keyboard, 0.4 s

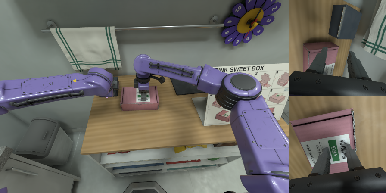R -6 510 441, 0 100 4, 4 4 -100, 38. L -160 426 421, -6 76 65, -4 -65 76, 50. Base. Camera 1441, 0 76 65, 100 0 0

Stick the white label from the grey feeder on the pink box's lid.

R> d53 r48 s10 z31 L> f1
